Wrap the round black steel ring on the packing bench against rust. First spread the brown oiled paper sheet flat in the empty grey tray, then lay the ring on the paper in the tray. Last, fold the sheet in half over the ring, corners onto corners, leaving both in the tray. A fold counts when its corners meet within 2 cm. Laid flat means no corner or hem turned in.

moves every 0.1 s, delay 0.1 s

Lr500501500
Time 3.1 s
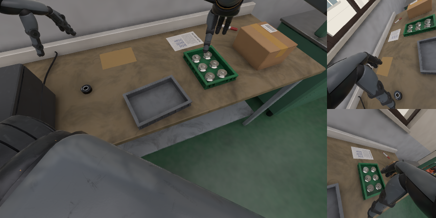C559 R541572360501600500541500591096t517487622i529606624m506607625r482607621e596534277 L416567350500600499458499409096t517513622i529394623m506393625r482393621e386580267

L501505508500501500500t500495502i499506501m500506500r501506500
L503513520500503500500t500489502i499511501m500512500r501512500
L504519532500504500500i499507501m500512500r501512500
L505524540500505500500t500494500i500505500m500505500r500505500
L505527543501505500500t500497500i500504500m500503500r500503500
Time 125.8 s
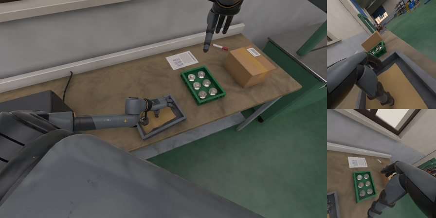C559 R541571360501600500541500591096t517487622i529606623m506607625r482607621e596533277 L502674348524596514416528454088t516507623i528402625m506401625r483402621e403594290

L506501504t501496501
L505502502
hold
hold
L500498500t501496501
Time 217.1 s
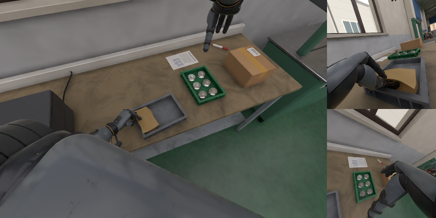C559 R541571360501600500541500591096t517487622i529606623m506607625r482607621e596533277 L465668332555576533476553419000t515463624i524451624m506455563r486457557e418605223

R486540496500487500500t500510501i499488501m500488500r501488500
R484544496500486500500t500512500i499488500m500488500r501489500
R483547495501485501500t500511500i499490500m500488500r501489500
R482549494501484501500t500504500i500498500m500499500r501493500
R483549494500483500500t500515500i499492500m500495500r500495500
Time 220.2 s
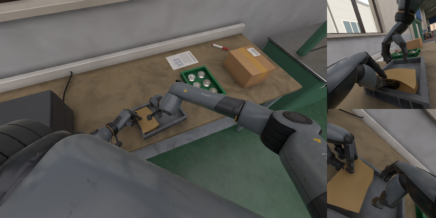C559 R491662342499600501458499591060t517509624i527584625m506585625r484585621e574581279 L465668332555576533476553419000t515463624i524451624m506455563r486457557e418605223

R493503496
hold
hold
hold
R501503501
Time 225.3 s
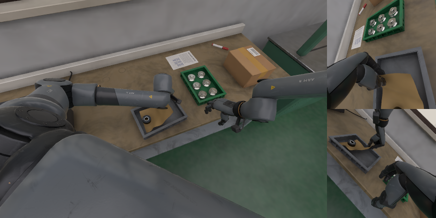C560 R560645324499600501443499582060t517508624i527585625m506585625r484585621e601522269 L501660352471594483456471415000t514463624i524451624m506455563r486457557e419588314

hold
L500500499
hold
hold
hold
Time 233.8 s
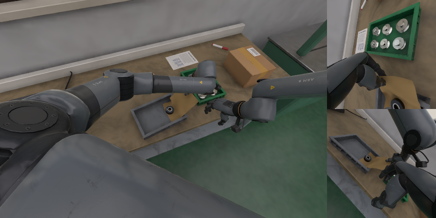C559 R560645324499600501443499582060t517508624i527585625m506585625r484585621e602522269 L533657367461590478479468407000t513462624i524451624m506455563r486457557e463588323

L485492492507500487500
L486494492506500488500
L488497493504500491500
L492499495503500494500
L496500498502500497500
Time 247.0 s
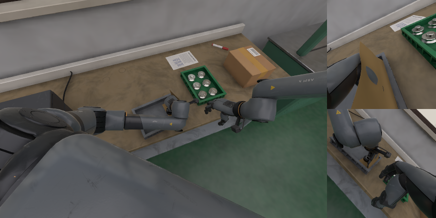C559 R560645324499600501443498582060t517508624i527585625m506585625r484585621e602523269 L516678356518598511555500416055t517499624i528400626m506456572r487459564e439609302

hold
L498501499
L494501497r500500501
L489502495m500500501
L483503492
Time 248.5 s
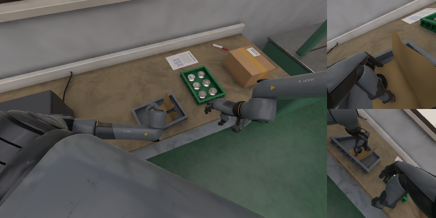C559 R560645324499600501443498582060t517508624i527585625m506585625r484585621e601523270 L490679344519597511555499416056t521503624i528404627m506456574r487459566e414604292

L476509490
L481509492
L486508494
hold
hold
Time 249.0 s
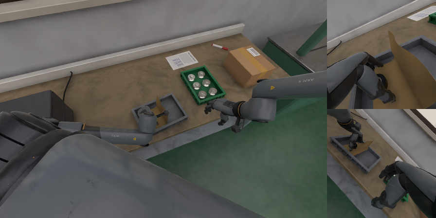C559 R560645324499600501443498582060t517508624i527585625m506585625r484585621e601523270 L481678340519597511555499416056t522503624i528404627m506456574r487459566e406600288

hold
hold
hold
hold
L496489499t495495500i500497499
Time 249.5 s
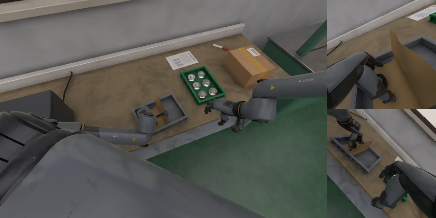C559 R560645324499600501443498582060t517508624i527585625m506585625r484585621e601523269 L481678340519597511555499416056t522503624i528404627m506456574r487459566e406600288

L494475498500499504500t495491501i500502500m500500499r500500499
L500461502500499505500t499488501i500506501m500500497r500500497e497492508
L507454503498499507500t500488501i500508501e504495515
L516453506496500509500t500502499i501493497m500500502r500500502e515502520
R501500500 L514470506i501494497e515504515
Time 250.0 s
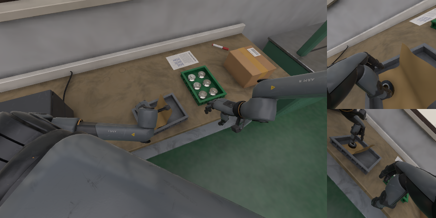C559 R560645324499600501443499582060t517508624i527585625m506585625r484585621e602522269 L481663340512599510556501417039t517491625i527414628m506456571r487459563e405597290

L507489503499500503500i500497497m500500503
Lt500499500i501495499m500500501
Lt499501500i500497500
Lt499500500i500500499
Lt500495500i500507500m500500499r500500499
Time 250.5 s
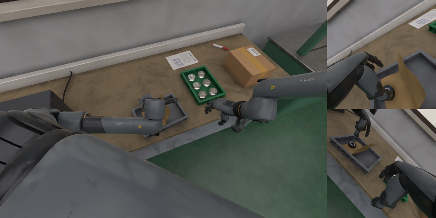C559 R560645324499600501443499582060t517508624i527585625m506585625r484585621e602522269 L484656341506600507555502417048t517495624i528405625m506456575r487459566e409598294

R501500500 Lt500489500i499511500m500500497r500500497
Lt500502500i500502500m500500501r500500501
L506495502499500502500
L516485506498500504500m500500502
L527481512496500507500
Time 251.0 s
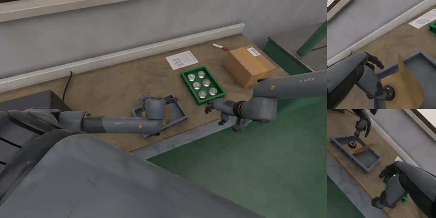C559 R560645324499600501443499582060t517508624i527585625m506585625r484585621e601522269 L485655341505600506556503417043t517494624i527412625m506456575r487459566e410598295

L536484516495499509500
L538493516495500510500
L535506515495500510500e548503522
L528513513496500508500
L521513510498500506500
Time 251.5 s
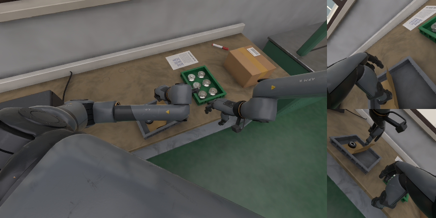C560 R560645324499600501443498582060t517508624i527585625m506585625r484585621e601522269 L502650349489599497555504417046t516496624i527411625m506456575r487459567e434603307

L513509506499500503500
hold
L501500500
hold
hold
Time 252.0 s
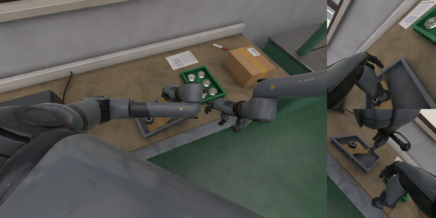C559 R560645324499600501443498582060t517508624i527585625m506585625r484585621e601522269 L508654352483598495555505417046t516496624i527411625m506456575r487459567e443604309

L507511505499499502500t500496500i499506500
L514522510498498504500t500490500i499511500
L515527511498498504500t500489500i499511500
L511527508t500492500i499505500
L501527502501500499500t500499500i500502500
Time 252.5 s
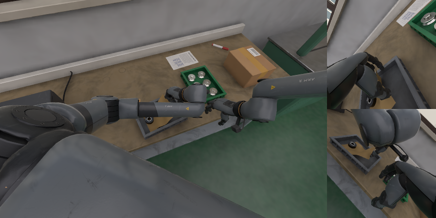C559 R560645324499600501443499582060t517508624i527585625m506585625r484585621e601522269 L513662354479597492557505418033t517488624i526421625m506456575r487459567e452604310

L491526497503500495500t500499500i500501500e489505495
L480518491505500490500t500503500
L473509486507500487500t501497500i500505500m500500499r500500499
L472504485507500487500t500498500i500501500
L475503486505500488500i500499500r500501500
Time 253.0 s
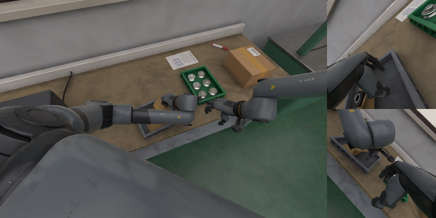C559 R560645324499600501443499582060t517508624i527585625m506585625r484585621e601522269 L507673352491600499558504419029t517486624i526424625m506456575r487459567e442607305

L479502488504500492500
L483501491503500495500m500500501
L485501492501500496500
L484502492501500497500
L484501492502500497500e481493494
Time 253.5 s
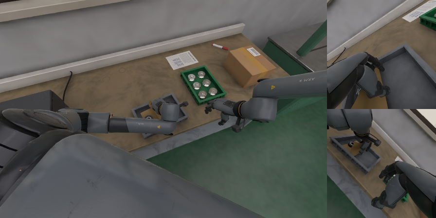C559 R560645324499600501443498582060t517508624i527585625m506585625r484585621e601522269 L496674347505600506558502419028t517484624i526424625m506456575r487460567e424606298

L484501492502500497500
L485501492501500497500
L487501493501500498500
L493500496
hold
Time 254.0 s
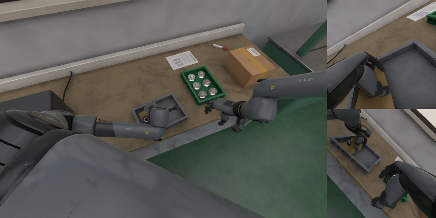C559 R560645324499600501443498582060t517508624i527585625m506585625r484585621e601522269 L489674342511599509558501419028t517484624i526423625m506456575r487460567e415603294

L500500500
hold
hold
L503503501501500498500
L505507502502501496500
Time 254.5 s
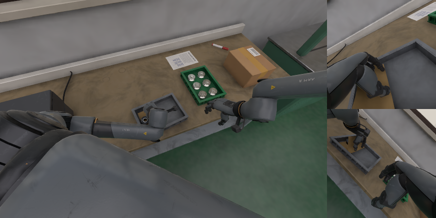C559 R560645324499600501443499582060t517508624i527585625m506585625r484585621e601522269 L488674342511599509558501419028t517484624i526423625m506456575r487460567e414602294

L505508502502501496500
L505506501502500496500
L503503501
L500500500
L497496499
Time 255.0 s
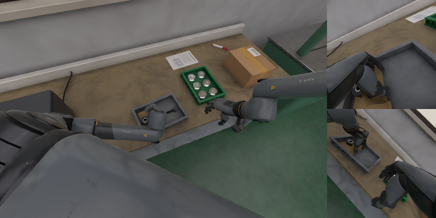C559 R560645324499600501443499582060t517508624i527585625m506585625r484585621e601522269 L490678343517598512558500419028t517484624i526423625m506456575r487460567e415604293

L495493497499500501500r500499500
L494492497499500502500
L493492496499500502500
L493493496500500500500
L493494497502500496500
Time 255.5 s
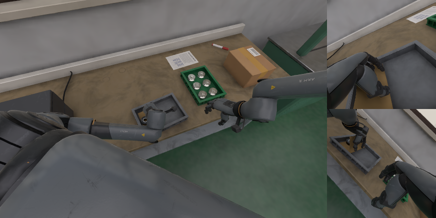C559 R560645324499600501443499582060t517508624i527585625m506585625r484585621e601522269 L488674342515598511558500419028t517484624i526423625m506456575r487459567e412602292

L494496497503500495500
L493497496502500495500e488492497
L493498496502500496500
L493500496502500496500
L494501496502500497500
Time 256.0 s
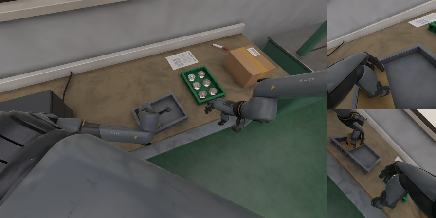C559 R560645324499600501443499582060t517508624i527585625m506585625r484585621e601522269 L484672340522596515558499419028t517484624i526423625m506456575r487459567e406598290

L495501496501500497500
L496501498
hold
hold
hold
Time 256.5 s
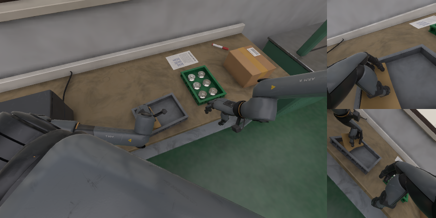C559 R560645324499600501443499582060t517508624i527585625m506585625r484585621e601522269 L482672339526595516558498419028t517484624i526423625m506456575r487459567e403596288

L498500499501500499500
L495501497501500498500
L493501496501500498500
L493500496502500497500
L493501496502500497500
L494501496501500497500
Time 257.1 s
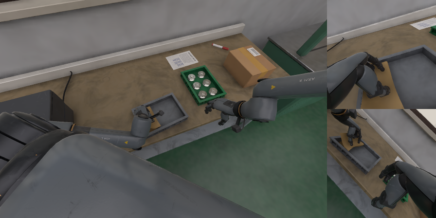C559 R560645324499600501443499582060t517508624i527585625m506585625r484585621e601522269 L480672338529594519558498419028t517484624i526423625m506456575r487459567e400594286

hold
hold
L499501500
Lt498501500
hold
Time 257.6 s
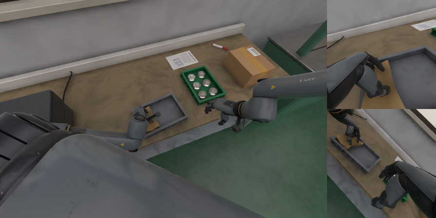C559 R560645324499600501443498582060t517508624i527585625m506585625r484585621e601522269 L478672337532593519558497419027t518484624i526423625m506456575r487459567e398593285

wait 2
Lt498500499
L499500499
L496499498500500501500
L494498497499500503500t498500500
L492497496498500505500
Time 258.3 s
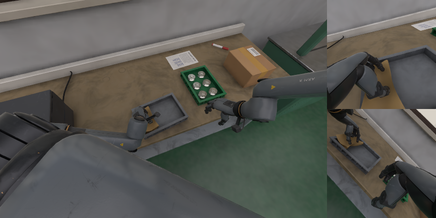C559 R560645324499600501443498582060t517508624i527585625m506585625r484585621e601522269 L477672336531593519558497419028t516484623i526423625m506456575r487459567e398592284

L491495496497500506500t501500501
L492495496497500506500
L495496497497500505500
L498498498
Le500498504
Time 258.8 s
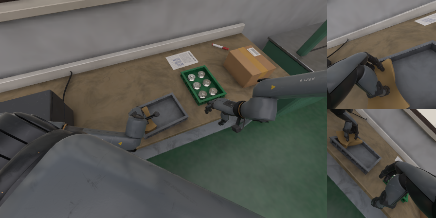C559 R560645324499600501443499582060t517508624i527585625m506585625r484585621e601522269 L473670334522596514558499419027t517484624i526423625m506456575r487459567e397591285

L500500500
hold
hold
L511499506500500501500t501501500
L523499512499500503500
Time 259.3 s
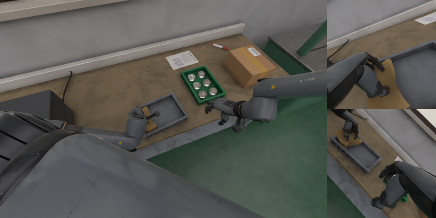C559 R560645324499600501443499582060t517508624i527585625m506585625r484585621e601522269 L473670334522597514558499419027t517484624i526423625m506456575r487459567e397590286

L528498515497500506500
L527498515496500509500t499500500
L526498514495500511500e536517521
L525498513493500514500e541515524
L523498512493500515500e542513522
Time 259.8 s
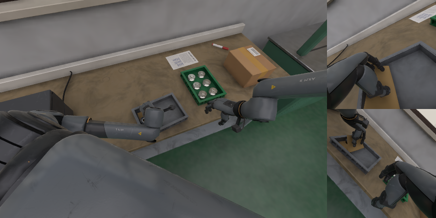C559 R560645324499600501443499582060t517508624i527585625m506585625r484585621e601522269 L486669341509599508558501419028t517484624i526423625m506456575r487459567e412600294

L521498510493500515500e541510519
L519497510493500515500e540506518
L517495509493500514500e538503516
L513491507495499510500e527500512
L510487505497499505500
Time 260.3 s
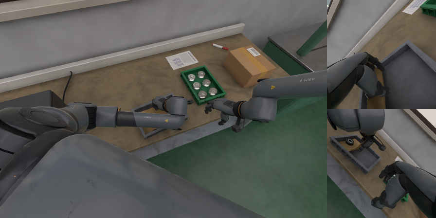C559 R560645324499600501443498582060t517508624i527585625m506585625r484585621e601522269 L496668346481598494557506418028t516484624i526423625m506456575r487459567e434605305

L507483504r500501500
L506481503
L509483504
L514487507501500499500
L520494511
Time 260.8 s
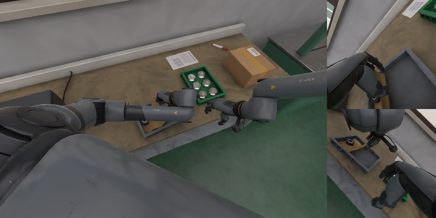C559 R560645324499600501443499582060t517508624i527585625m506585625r484585621e602522269 L501660349477597491557506418028t516484624i526423625m506456575r487460567e440604308

L524501512501500498500
L522503511
L517503509501501498500
L509502505
L503500501
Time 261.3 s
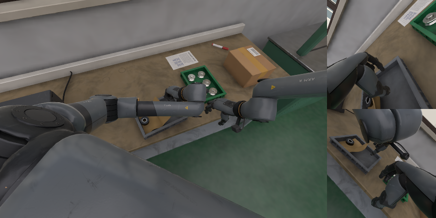C559 R560645324499600501443499582060t517508624i527585625m506585625r484585621e601522269 L512659354480598492557505418028t516484624i526423625m506456575r487460567e450603310

hold
hold
hold
hold
hold
L498513500502500497500e495501499
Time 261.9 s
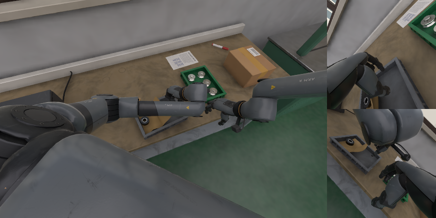C559 R560645324499600501443498582060t517508624i527585625m506585625r484585621e601522269 L513659355480598493557505418028t516484624i526423625m506456575r487460567e451603311

L496526499504500493500
L493530497504500492500
L491527495504500491500
L485520492506500488500
L479512488507500486500
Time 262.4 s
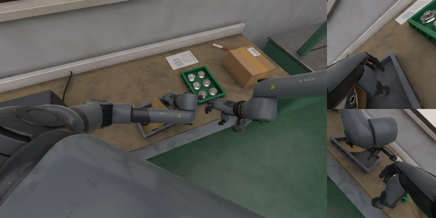C559 R560645324499600501443499582060t517508624i527585625m506585625r484585621e601522269 L510672353494600500558503419028t516484624i526423625m506456575r487460567e445606307

L476507487507500486500
L477505487507500487500e459495485
L480503488505500491500
L483502490502500495500
L484501492501500497500
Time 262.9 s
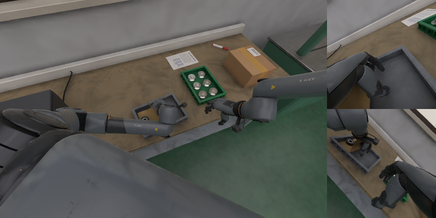C559 R560645324499600501443499582060t517508624i527585625m506585625r484585621e602522269 L499675347515598511559500419028t516484624i526423625m506456575r487460567e424605299

L484501492501500497500
L485501492501500497500
L487502493501500498500
L492501496501500499500
hold
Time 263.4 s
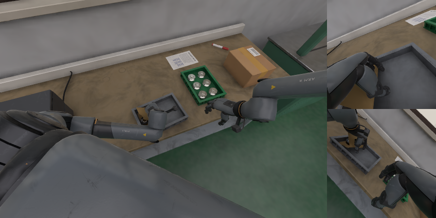C559 R560645324499600501443498582060t517508624i527585625m506585625r484585621e602522269 L491676343520597514559499419028t516484624i526423625m506456575r487460567e415603294

hold
hold
hold
hold
hold
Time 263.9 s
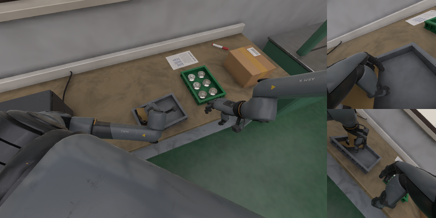C559 R560645324499600501443498582060t517508624i527585625m506585625r484585621e601522269 L491676343520597514559499419028t516484624i526423625m506456575r487460567e414602293

L499498501494503498500t500501500i500498500
L499497503488506497500t500506500i500494500
L498496504486508497500e489483511
L498495503485509496500
L498495502486508496500
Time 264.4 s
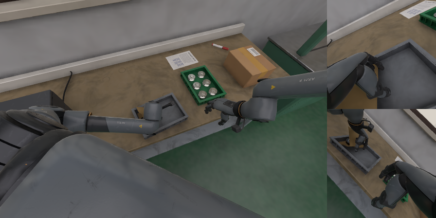C559 R560645324499600501443498582060t517508624i527585625m506585625r484585621e601522269 L491675344525597495550483415035t516489624i527418625m506456575r487460567e411598296

L498496502488506497500
L499497501491505498500
L499497501493505499500
L498498500494504499500
L498499500496503499500
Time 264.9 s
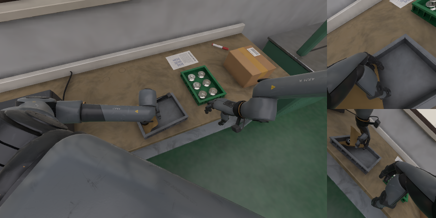C559 R560645324499600501443498582060t517508624i527585625m506585625r484585621e601522269 L490672344528593474540465415036t516490624i527418625m506456575r487460567e407592300

L498499500
L497499499
L496500497503498497500
L494501496506496495500
L494502495507496495500
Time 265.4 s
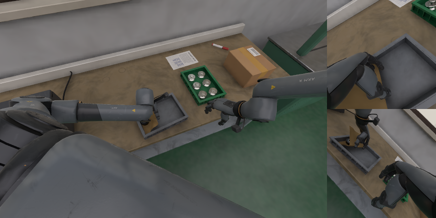C559 R560645324499600501443499582060t517508624i527585625m506585625r484585621e601522269 L488672343531592475538464415036t516490624i527418625m506456575r487460567e405590299

L496502495506496496500
hold
L499501499
L500500501501500500500
hold
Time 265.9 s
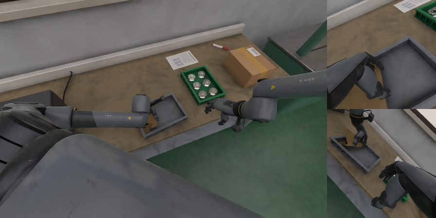C559 R560645324499600501443498582060t517508624i527585625m506585625r484585621e601522269 L487673342536592483541468415037t516490624i527417625m506456575r487460567e402591294

hold
hold
L498499498499500499500
L496497498499500498500
L494496497500499497500
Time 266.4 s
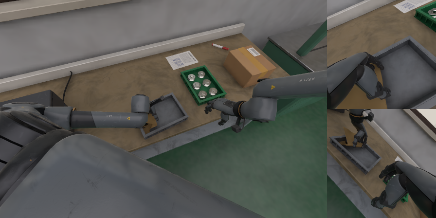C559 R560645324499600501443498582060t517508624i527585625m506585625r484585621e601522269 L487673342537591483540467415037t516490624i527417625m506456575r487460567e402590294

L493497495502498496500
L492498494504497495500
L492498494506497495500e490496487
L494499495508496496500e493500486
L496500496509495498500e496505485
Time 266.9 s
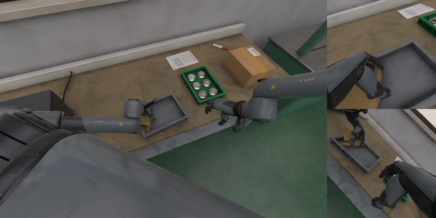C559 R560645324499600501443498582060t517508624i527585625m506585625r484585621e601522269 L483671340544589491542471414037t516490624i527417625m506456575r487460567e396587289

L498501497508495499500
L499501497506496500500
L499500498503498500500
hold
L500500500
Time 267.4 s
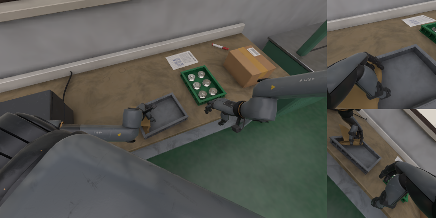C559 R560645324499600501443498582060t517508624i527585625m506585625r484585621e601522269 L482671339545589504547479414037t516490624i527417625m506456575r487460567e396590283

hold
Li500501500
hold
Rt500498500i500503500m500495498r500499500
Rt500491500i501510501m500482490r501484495
Rt500484499i501515500m500464471r503463478
Rt500482498i501513499m500467458r503461460
Ri501510498m500481464r501475459
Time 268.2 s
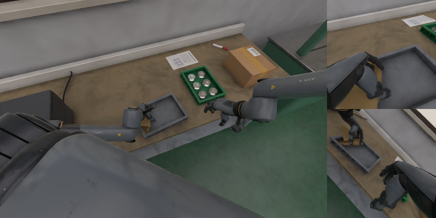C559 R560645324499600501443499582063t517500624i528596626m506562611r486564613e601522269 L482671339545589504547479414037t516491624i527417625m506456575r487460567e396590283

Rm500495481r500491473
Rm500499494
Rm500500498r500499494
Rr500501495
R499500500t500507502i500498501r500501497
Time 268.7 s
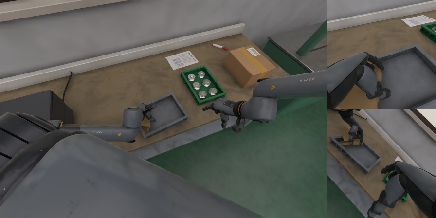C559 R560645324499600501443498582071t517487622i529606624m506544576r487539570e601522269 L482671339545589504547479414037t516491624i527418625m506456575r487460567e396590283

R489502505498502503500t500511502i499493502
R476504512495504508500t500509501i499489501
R465506519493506511500t500505500i499494500
R458507523492507512500t500503500i500497500
R455507523491508513500t500501500i500499500
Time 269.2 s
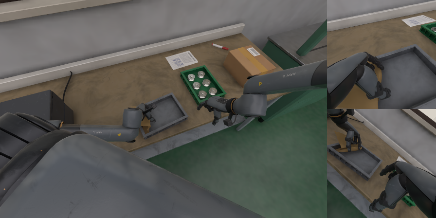C559 R550647328489599495448498585055t517498624i528595625m506544575r487540567e592523277 L482671339545589504547479414037t516491624i527418625m506456575r487460567e395590283

R455508523491508514500t500507501i499492501m500500499r500500499e468519520
R455508522492508514500t500501500i500497500m500499500r500500499e477525515
R456510521492508514500t500505500i500496500m500500499e477528513
R458514519492507514500t500498499i500502499m500500501r500500501e482534510 Li500499500
R460519515492505514500r500500501e489542507 Li500499499
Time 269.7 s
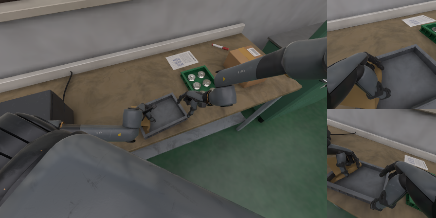C559 R525651340462591481460502592048t517503624i528590625m506544575r487540566e573534288 L482671339545589504547479414037t516491624i527418625m506456575r487460567e396590283

R464524510493503514500i500502500e493547503 Le500500499
R469528506494502513500
R475527503495501512500 Li500499500
R479524501496500510500
R483520500498501506500
